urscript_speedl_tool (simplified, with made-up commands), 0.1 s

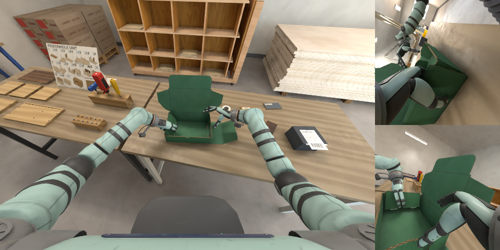R 117 503 438, -67 74 -5, -50 -41 77, 81, tips 13 -9 104, 18 88 105, 3 88 105. L -102 577 421, 12 95 30, -99 10 5, 36, tips 13 -19 105, 18 -68 105, 4 -67 105. Base. Head 0 49. Camera 608, 0 78 62, 100 0 0

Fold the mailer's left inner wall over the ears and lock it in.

right: speedl(in_tool([0.013, -0.009, -0.011, -0.38, 0.59, 0.74]), a=5)
right: rq_move(0)
right: set_thumb([0.000, 0.000, 0.000])
right: set_index([0.000, 0.000, 0.000])
right: set_middle([0.000, 0.000, 0.000])
left: speedl(in_tool([0.000, 0.000, 0.000, 0.00, 0.00, 0.00]), a=5)
left: rq_move(191)
left: set_thumb([0.000, 0.000, 0.000])
left: set_index([0.000, 0.000, 0.000])
left: set_middle([0.000, 0.000, 0.000])
set_base([0.000, 0.000, 0.00])
set_head([0.00, 0.00])
